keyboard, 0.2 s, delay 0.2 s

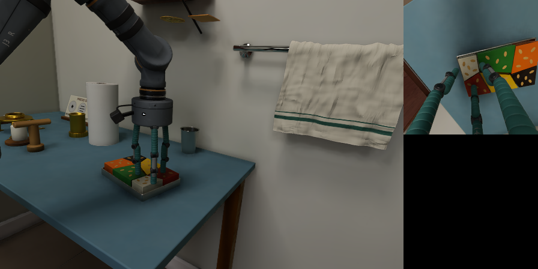R -114 266 553, 1 100 1, -98 1 19, 63. Camera 324, 2 26 96, 100 -8 0

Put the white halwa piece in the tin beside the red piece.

> a7 r20 s6 i4 l4 z39
